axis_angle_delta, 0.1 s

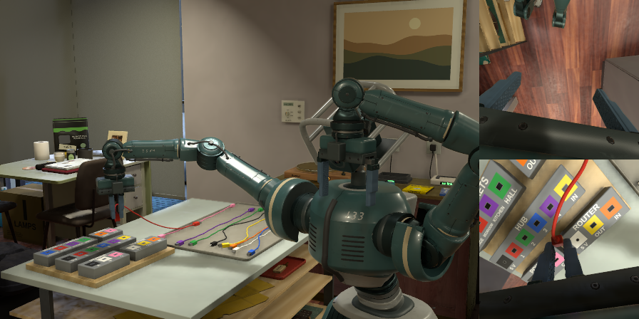R 356 -685 154, -2 -2 -100, -95 32 1, 14. L 305 178 353, 0 0 -100, 0 100 0, 110. Base. Camera 1238 909 633, -65 -74 -17, -75 66 -1

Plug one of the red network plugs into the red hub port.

right position: 3.0 0.5 0.2; rotation: -0.68 0.12 0.72 9.5; gripper: 0.0
left position: 0.0 0.0 0.0; rotation: -0.80 0.60 0.06 0.1
base: 0.0 0.0 0.0
